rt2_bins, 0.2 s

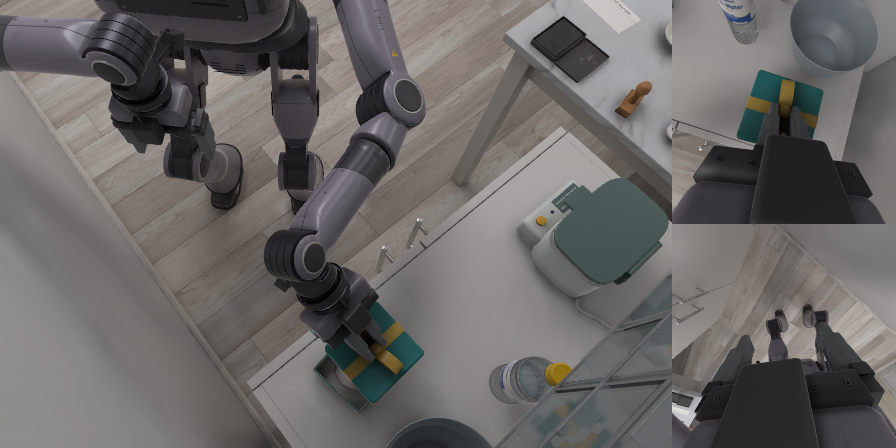R 401 44 218, 0 0 -100, 0 -100 0, 94. L 654 365 132, 36 53 -77, 82 -57 0, 17. Camera 755 316 873, -36 -3 -93, -10 100 1

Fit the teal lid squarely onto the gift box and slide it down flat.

0 128 128 128 128 128 128 0 138 118 119 129 128 141 218
